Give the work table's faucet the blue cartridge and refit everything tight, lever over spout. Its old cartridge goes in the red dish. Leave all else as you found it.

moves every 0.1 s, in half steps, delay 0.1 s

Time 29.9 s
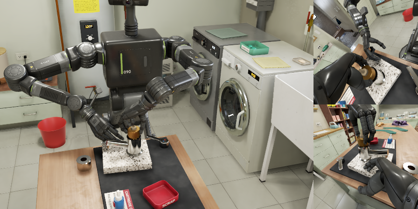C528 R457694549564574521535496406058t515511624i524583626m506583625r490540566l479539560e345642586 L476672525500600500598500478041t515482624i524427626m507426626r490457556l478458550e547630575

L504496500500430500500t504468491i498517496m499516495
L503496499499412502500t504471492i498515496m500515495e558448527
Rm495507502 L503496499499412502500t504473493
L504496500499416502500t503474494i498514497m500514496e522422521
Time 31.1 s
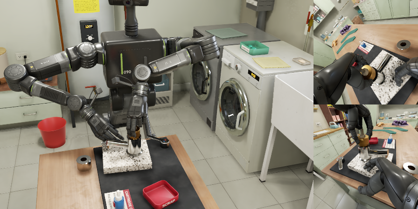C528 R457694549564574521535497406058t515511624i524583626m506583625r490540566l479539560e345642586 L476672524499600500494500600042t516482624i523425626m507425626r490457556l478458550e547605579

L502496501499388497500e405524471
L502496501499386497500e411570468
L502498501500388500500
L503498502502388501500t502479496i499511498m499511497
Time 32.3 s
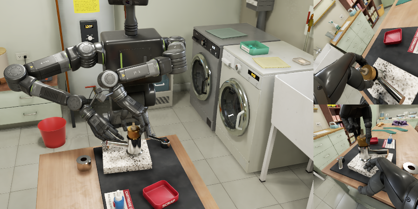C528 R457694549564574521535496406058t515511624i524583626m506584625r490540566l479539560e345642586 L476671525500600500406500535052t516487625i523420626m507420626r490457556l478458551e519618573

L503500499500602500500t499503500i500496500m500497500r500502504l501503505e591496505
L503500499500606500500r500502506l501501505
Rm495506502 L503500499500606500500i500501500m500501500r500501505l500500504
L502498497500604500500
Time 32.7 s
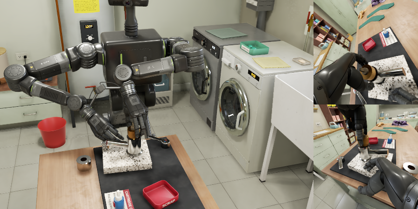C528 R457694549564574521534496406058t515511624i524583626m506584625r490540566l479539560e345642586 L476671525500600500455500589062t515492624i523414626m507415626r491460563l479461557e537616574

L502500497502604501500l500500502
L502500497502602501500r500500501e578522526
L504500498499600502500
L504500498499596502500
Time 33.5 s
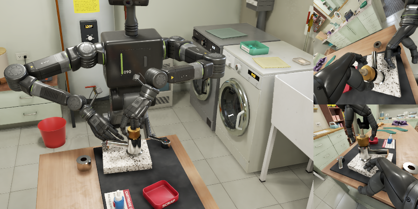C528 R457694549564574521535496406058t515511624i524583626m506584625r490540566l479539560e345642586 L476671525500600500581499559062t515492625i524415625m507416626r490460566l479461559e561626581

L504502498500590500500
L502500497499596502500e441522474
Rm495506502 L501502498499602502500
L501500498500604500500e396496470
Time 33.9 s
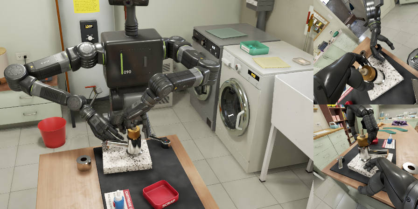C528 R457693549564574521534496406058t515511624i524583626m506584625r490540566l479539560e345642586 L476671525500600500600500496062t515492625i524415625m507416626r490460566l479461559e554632577

L502502501500602500500i500501500m500501500e381470472
L503498499500590500500t500496500i500505500m500505500
L504498498498570499500i500505500
L504498498498544499500t500496500i500505500m500505500
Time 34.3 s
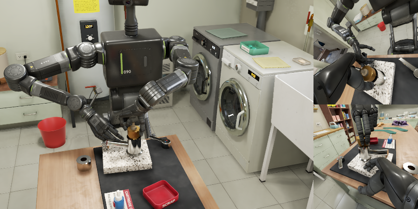C528 R457693549564574521535496406058t515511624i524583626m506583625r490540566l479539560e345642586 L476671525499600501575501434057t515490625i523418625m507419626r490460566l479461559e531629572

L506498499499518497500t500496500i500505500m500506500
Lt500496500i500505500m500506500
L504500498t500496500i500505500m500506500
L502500497500488500500t500496500i500505500m500501500
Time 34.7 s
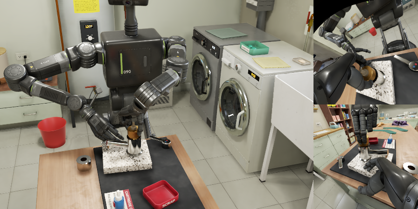C528 R457693549564574521535496406058t515511624i524583626m506584625r490540566l479539560e345642586 L476671525500600500565500424046t515485625i523424625m507424626r490460566l479461559e520627572

L502500497500466500500t500501500i500501500e561502501
Rm495505502 L504500498500440500500t500491499i500503500m499506498r500500499
L506500499500416500500t501482497i499507499m499510497r500500497l500500497
L504500498499402502500t502476495i499511498m499513496l501500497e626502525
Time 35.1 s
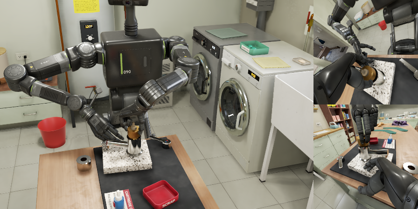C528 R457694549564574521535496406058t515511624i524583626m506584625r490540566l479539560e345642586 L476671525501600500585499448044t514484625i524426626m506425626r490460565l479461559e532628572

L504500498499396502500t502478495i498511497m500513496r500500497
L503500499499398502500t503478495i498514497m500515496r500500497l501499498e592468534
L503498499499404502500l500500498e565448529
L504498498501410503500r499500497l500500498e539430524
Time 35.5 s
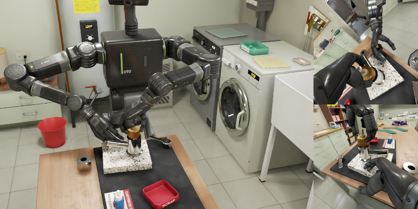C528 R457693549564574521535496406058t515511624i524583626m506584625r490540566l479539560e345642586 L476671525501600500598499518042t514482624i524426625m506425626r491460561l479460555e555626578

L504500498501416503500l500500498
L506500499499422502500t503477495i498513498r500499497l500499498
L504500500500424500500
L504500500500424500500e476450504
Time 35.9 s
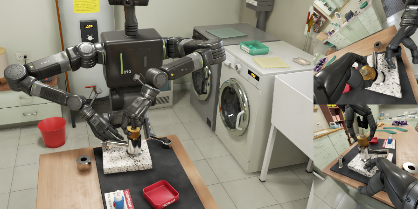C528 R457694549564574521535496406058t515511624i524583626m506584625r490540566l479539560e345642586 L476671525500600500572500569042t515482624i524426626m506425626r490459558l479460553e560611582

L504500500500424500500t502478495i498514497r500499499l500499498e476490492
L504500500501416498500e467512481
L504500500501404498500
L503500499500396500500r499499499e420482478
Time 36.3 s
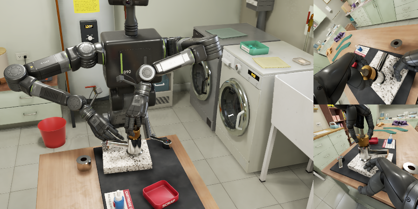C528 R457693549564574521535496406058t515511624i524583626m506583625r490540566l479539560e345642586 L476671524500600500522500598042t515482624i524426626m506425626r490458557l478459551e555607581

L504500500500394500500
L504500500501392498500e409524471
L502500501501394498500e415574466
L503500502501394498500
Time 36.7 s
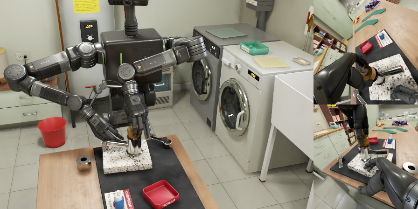C528 R457694549564574521535496406058t515511624i524583626m506584625r490540566l479539560e345642586 L476671524499600500449500586042t516482624i524426626m506425626r490458556l478459551e538606577

L503502502501392498500
L503502502501404498500t500488498i499507499m500507498
L502500504503424499500t500499500i500499500m500499500
L501500503502452501500t499500500m500498500
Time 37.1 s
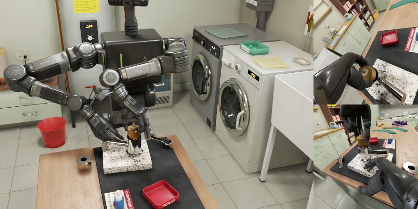C528 R457694549564574521535496406058t515511624i524583626m506584625r490540566l479539560e345642586 L476671524500600499405500531043t516483624i524426626m506426626r490458556l478459551e521617573

L501502503500480500500t500501500i500498500m500498500
Lt500501500i500498500m500498500
Lt500502500i499498500m500498500
Lt499507500i499491500m500492500r500500503l500501503
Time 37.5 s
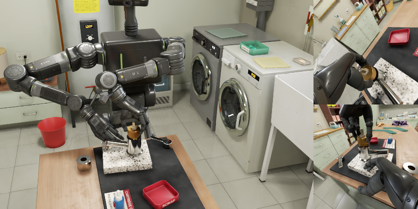C528 R457694549564574521535496406058t515511624i524583626m506584625r490540566l479539560e345642586 L476671525500600500401500517047t516485624i525423626m506422626r490458556l478459551e516619573

Li499490500r500501504
Li500494500r501503504l501502506
Rm496505502 L503502495i500499500r500501505l501501504
Li500501500r500500504l500500503
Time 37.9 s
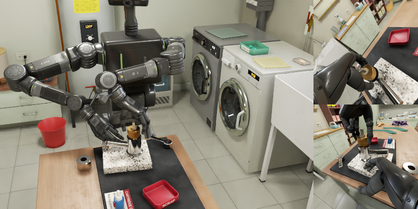C528 R457694549564574521535496406058t515511624i524583626m506584625r490540566l479539560e345642586 L476671525500600500401500517062t515491624i524414626m506415626r490460562l479461556e516619573

L502502497r500499503l500500502
Lr500500502
Li500501500r500500502l501500501
L503500499500502500500l501500501
L503500499500518500500r500500501
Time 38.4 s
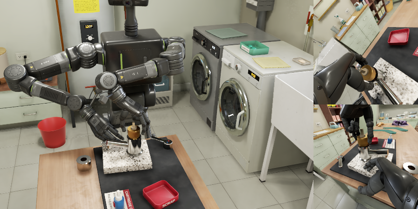C528 R457694549564574521535496406058t515511624i524583626m506584625r490540566l479539560e345642586 L476671524500600500401500517062t515492624i524415626m506415626r490459565l478461558e516620573

L503500499500540500500e531482500
L504500498500568500500
Rm495504503 L504498498502592501500
L503500499502602501500e589500504
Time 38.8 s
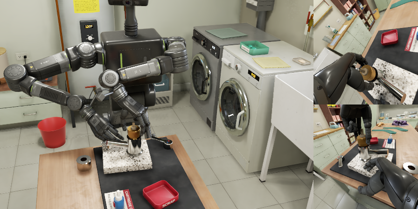C528 R457694549564574521535497406058t515511624i524583626m507584625r490540566l479539560e345642586 L476671524500600499410501544062t515492624i524415626m506415626r490459566l479461559e523617573

L503500499500602500500
L503500499500604500500
Rm495505502 L503500499500606500500
L501500498502604501500
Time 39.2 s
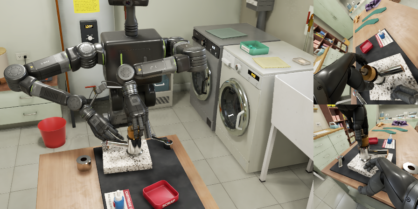C528 R457693549564574521534496406058t515511624i524583626m506583626r490540566l479539560e345642586 L476671524501600500474500597062t515492624i524415626m506415626r490459566l479461559e547617576

L501500498501604503500e574516525
L503500499501598503500
L504500498499596502500
L503502495500590500500
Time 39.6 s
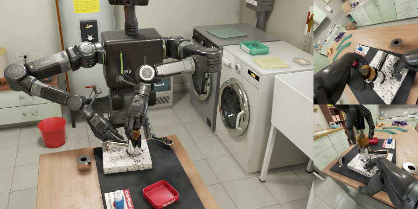C528 R457693549564574521534496406058t515511624i524583626m506583626r490540566l479539560e345642586 L476671525501600500538500592062t515492624i524415626m506415626r490459566l479461559e558620580

L503500495500586500500
L502500497502584501500
Rm495505501 L502500497502588501500e477536488
L503500499500592500500
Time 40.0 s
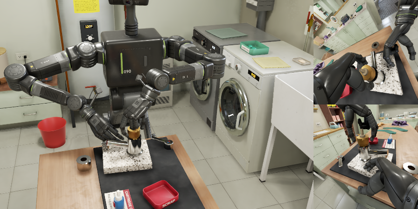C528 R457693549564574521535496406058t515511624i524583626m506584626r490540566l479539560e345642586 L476671524501600500590499544062t515492624i524415626m506415626r490459566l479461559e559629580

L503500499499596502500
L501500498499602502500e415512470
Rm495504502 L501502498500604500500
L500500500500604500500t500499500m500501500e373466472
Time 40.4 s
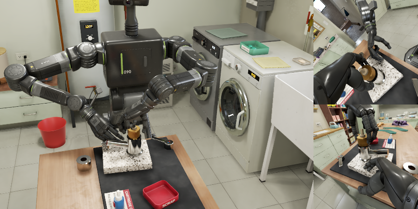C528 R457694549564574521535497406058t515511624i524583626m506584625r490540566l479539560e345642586 L476672524500600500599500485062t515492624i524415626m506415626r490459566l479461559e548633576

L501500498498588499500t500495500i500504500m500505500
Rm495504503 L505496496497566498500
L506500499499540497500t500495500i500504500m500506500
L504500500501516498500t500496500i500505500m500506500
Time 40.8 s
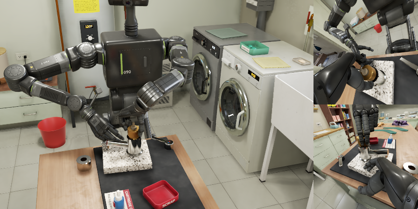C528 R457694549564574521535496406058t515511624i524583626m506584625r490540566l479539560e345642586 L476671524499600500568500426054t515487624i524419626m506420626r490459566l479461559e520628572

Lt500496500i500505500m500506500
Lt500496500i500505500m500506500
L504500498498484499500t500501500i500506499m500501499
L504500498498462499500t500499500i500502500m500502499
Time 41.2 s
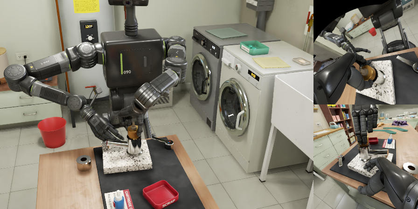C528 R457693549564574521535496406058t515511624i524583626m506583625r490540566l479539560e345642586 L476671524500600501565501424046t515485624i524424626m506425626r490459566l479461559e519627572

L504500498500438500500t501490499i499505499m500506498r500500499l500500499e604506507
L504500498502418501500t502481497i499509498m500511497r500500497l500500497
L504500498501404503500t502476495i499512497m500514496
L504498498499396502500t502478495r500500497l501500497e613486531
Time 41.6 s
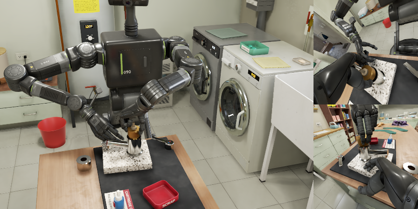C528 R457693549564574521535496406058t515511624i524583626m506584625r490540566l479539560e345642586 L476672525501600500590499456043t515483624i524425625m506425626r490459565l479461558e538629573

L504498498499396502500r500500497
Rm496505502 L504498498499402502500l501499498e566446530
L504498498499410502500r500500497l500500498e539428524
L504498498499416502500
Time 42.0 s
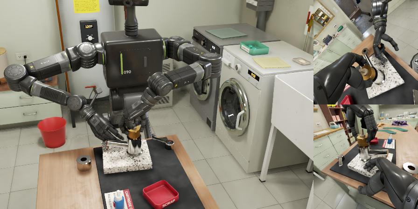C528 R457693549564574521535496406058t515511624i524583626m506583625r490540566l479539560e345642586 L476672524501600500597499526042t515482624i525426625m507425625r490460561l479460555e558623579

L504498498499420502500r500499497l500500498
L504498498499424502500
L503500499500424500500e476450504
L503500499500424500500r499499498l500499499e476490492
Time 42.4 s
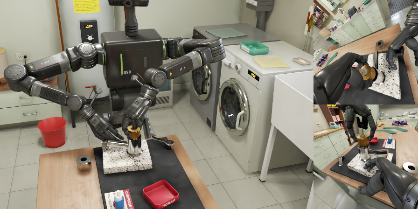C528 R457694549564574521535496406058t515511624i524583626m507584625r490540566l479539560e345642586 L476672524500600500567500575042t515483624i525426625m507425625r490459558l479460552e558607583

Rm495504501 L503500499500416500500e470510484
L503500499502406501500
L503500499500398500500e421482479
L503500499500394500500
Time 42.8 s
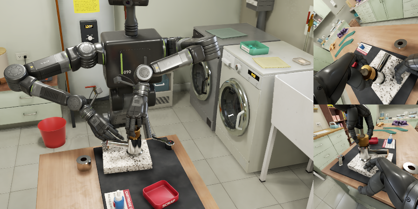C528 R457694549564574521535497406058t515511624i524583626m506584625r490540566l479539560e345642586 L476672524500600501512499599042t515482624i525426625m507425625r490458556l478459551e551606580

L503500499500394500500e417524474
Rm495504502 L503500499500396500500e420570469
L503500499501396498500e417572474
Rm495503503 L503500499503394499500
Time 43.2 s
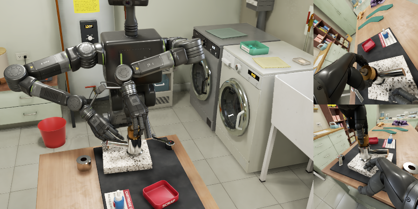C528 R457694549564574521535497406058t515511624i524583626m506584625r490540566l479539560e345642586 L476671524499600500440500580042t515483624i525426625m507425625r490458556l478459551e534611575

L502500501501404498500t501489498i499505499m499507498
L502500501500426500500t500499500i500499500m500499500
L502500501500454500500t500501500i500499500
L503500499500480500500t500502500i500499500m500499500
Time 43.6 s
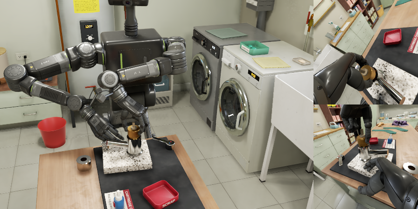C528 R457693549564574521535496406058t515511624i524583626m506583625r490540566l479539560e345642586 L476671524500600500403500525044t515483624i525425625m507424626r490458556l478459551e518619573

L503500499500508500500t500502500i500498500m500499500
L503500499500532500500t501502500i500497500m500498500e523482500
L503500499500560500500t501507500i500492500m500491500r500500503l500501503
L503500499500584500500t500506500i499493500m500493499r500501504
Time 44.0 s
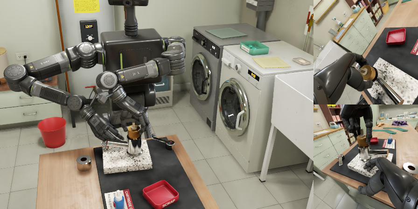C528 R457693549564574521535496406058t515511624i524583626m506583625r490540566l479539560e345642586 L476671524500600500404500526049t515486624i525422625m507422626r490458556l478459551e518619573

L503500499500600500500t500504500r500502507l501502504
L504500498502604501500t500501500m499499500r500501505l501501505e595506507
L504498498501604503500r500500504
L503500499499604502500r500500502l500500503
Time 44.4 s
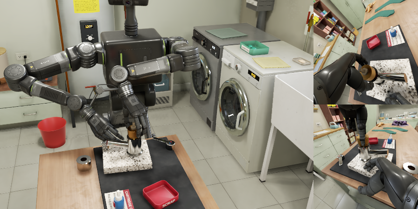C528 R457693549564574521535496406058t515511624i524583626m506584625r490540566l479539560e345642586 L476672524501600500441500581061t515491624i524415625m507415625r490460563l479461556e535616574

L501498498499604502500r500500502
L501500498500604500500e577514525
L503500499502602501500
Rm495504501 L504500498502598501500
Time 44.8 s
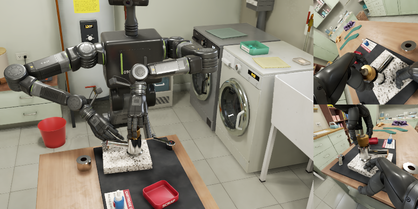C528 R457693549564574521535496406058t515511624i524583626m506583626r490540566l479539560e345642586 L476671525501600500513500599062t515492624i524415625m506415625r490460566l478461559e554619578

L502500497501592503500
L502500497501588503500
L502500497499584502500
L502500497499586502500e485534493
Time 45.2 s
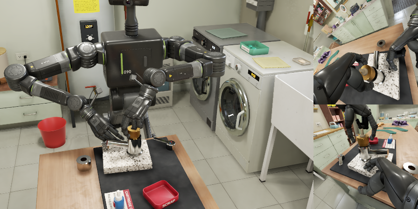C528 R457694549564574521535496406058t515511624i524583626m506584625r490540566l479539560e345642586 L476671525500600501573499568062t515492624i524415625m506415625r490460566l478461559e561626581

L502500497500588500500
L501500498500594500500e446524478
Rm496504503 L503502499500602500500
L501500498500604500500
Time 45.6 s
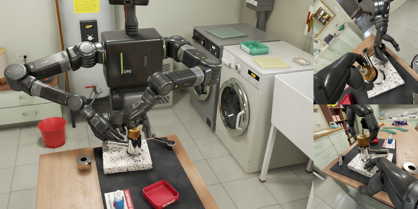C528 R457694549564574521535496406058t515511624i524583626m506584625r490540566l479539560e345642586 L476672524500600500600500502062t515492624i524415625m506415625r490460566l478461559e550633576

L500500500500604500500e383474471
L500500500500596500500t500495500i500505500m500504500
L504496498497576501500t500494500i500506500m500505500
Rm495504502 L503498499498552499500i500506500m500505500
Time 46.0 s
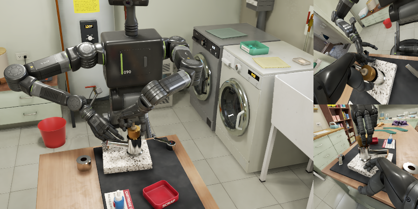C528 R457694549564574521535496406058t515511624i524583626m507583625r490540566l479539560e345642586 L476672524500600501581500442060t515491624i524417625m506416625r490460566l478461559e532629572

L506498499499524497500t500496500i500505500m500505500
Lt500496500i500505500m500505500
Lt500496500i500504500m500505500
L503500499500500500500t500496500i500499500m500505500
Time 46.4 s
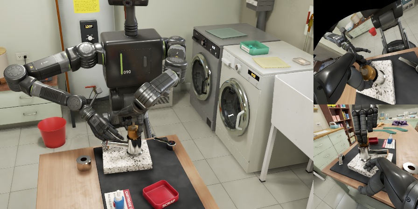C528 R457694549564574521535496406058t515511624i524583626m506584625r490540566l479539560e345642586 L476671524500600500565500424046t515484624i524424625m506423625r490460566l478461559e519628572

Lt500495500i500502500m500503499
Lt501486498i499507499m500506498r500500497l501499498
L503500499500492500500t502478495i499511498m500510496
L503500499500472500500t502478495i499511498m500511497r500500497l501499497e557498500
L503500499500448500500t502477495i499512498m500512497r500500497
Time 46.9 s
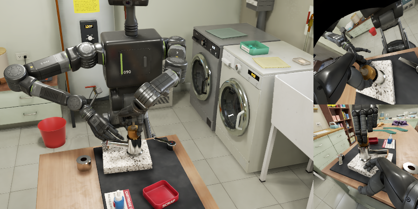C528 R457694549564574521535496406058t515511624i524583626m506584625r490540566l479539560e345642586 L476671524500600500567500425042t515482624i524425625m506425625r490460564l479461558e520628572

L503498499500426500500l500500498
L503498499499410502500r500500497l500500498
L503498499499400502500l500500498e618494530
L503498499499398502500r500499497l500499498
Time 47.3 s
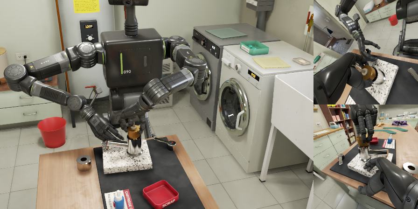C528 R457694549564574521535496406058t515511624i524583626m506583625r490540566l479539560e345642586 L476671524501600500594499466042t514482624i525425625m506425625r490460560l479460555e542629574

L501498498499400502500e579456533
L501498498501406503500i498512498r500499498l500499498e550436526
L501500498501416503500
L501500498500420500500
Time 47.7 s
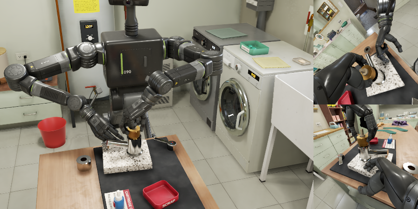C528 R457694549564574521535496406058t515511624i524583626m506583625r490540566l479539560e345642586 L476671524500600500594500535042t514482624i525425625m506425625r490459558l478459553e559621580

L503498499500424500500t504477495r500499499l500499499e483416513
L503500499500424500500e476432508
L503500499500424500500e481480497
L503500499502422501500e479518484
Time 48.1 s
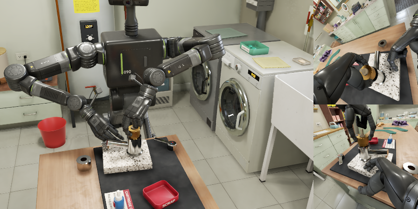C528 R457694549564574521535496406058t515511624i524583626m506584625r490540566l479539560e345642586 L476671524500600500560500580042t515482624i524425625m506425625r490458556l478458551e557605583

L503500499502410501500
Rm495504501 L501500498502398501500
L501500498500394500500
L501500498500392500500e412508475
